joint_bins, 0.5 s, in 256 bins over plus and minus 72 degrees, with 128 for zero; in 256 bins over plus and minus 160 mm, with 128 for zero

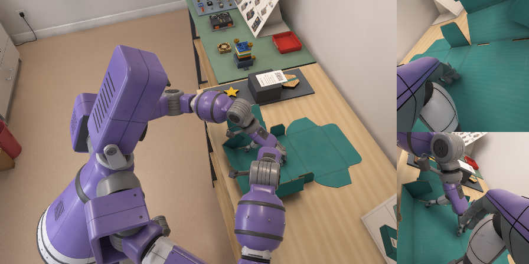R joints 109 57 -62 116 88 -65 5, 501 -116 1017, 8 11 -99, 60 79 13, 63, tips 15 8 124, 21 86 125, 4 86 125, -13 86 122. L joints 90 28 -58 93 60 -68 5, 579 15 869, 1 -1 -100, -66 75 -2, 96, tips 15 23 117, 21 -117 118, 4 -117 118, -12 -117 115. Torso joints 365. Base. Camera 200 -595 1898, 15 62 -77, 93 -34 -10

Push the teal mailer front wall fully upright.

135 103 114 149 83 89 220 167 128 128 128 128 128 128 128 128 128 128 128 128 128 128 128 128 128 128 128 255 128 128 128 128 128 128 128 128 128 128 128 128 128 128 128 128
